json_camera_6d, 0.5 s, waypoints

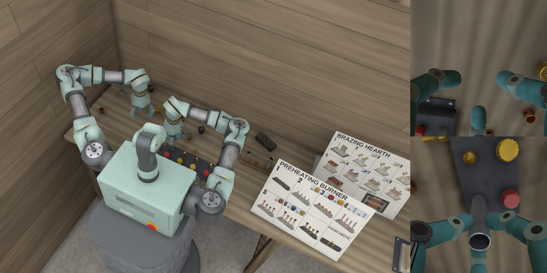R -155 14 1525, -11 58 81, -90 28 -33, 17, tips 0 -15 146, 14 8 146, -15 9 146. L -309 -113 1576, -10 58 81, -26 -80 54, 44, tips 0 30 146, 26 -15 146, -26 -15 147. Base. Camera 2232, 10 -58 -81
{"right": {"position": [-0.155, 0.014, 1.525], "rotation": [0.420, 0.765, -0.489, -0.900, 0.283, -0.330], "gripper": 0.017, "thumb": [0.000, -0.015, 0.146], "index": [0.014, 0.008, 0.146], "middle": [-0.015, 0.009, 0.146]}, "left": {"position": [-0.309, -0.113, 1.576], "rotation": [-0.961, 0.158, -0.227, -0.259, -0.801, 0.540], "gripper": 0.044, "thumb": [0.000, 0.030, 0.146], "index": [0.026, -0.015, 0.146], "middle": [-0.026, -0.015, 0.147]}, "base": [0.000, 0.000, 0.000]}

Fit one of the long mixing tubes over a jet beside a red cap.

{"right": {"position": [-0.155, 0.016, 1.529], "rotation": [0.416, 0.766, -0.490, -0.903, 0.287, -0.319], "gripper": 0.020, "thumb": [0.000, -0.018, 0.146], "index": [0.016, 0.010, 0.146], "middle": [-0.017, 0.010, 0.146]}, "left": {"position": [-0.309, -0.113, 1.576], "rotation": [-0.961, 0.158, -0.226, -0.259, -0.798, 0.544], "gripper": 0.043, "thumb": [0.000, 0.030, 0.146], "index": [0.026, -0.014, 0.146], "middle": [-0.025, -0.015, 0.147]}, "base": [0.000, 0.000, 0.000]}
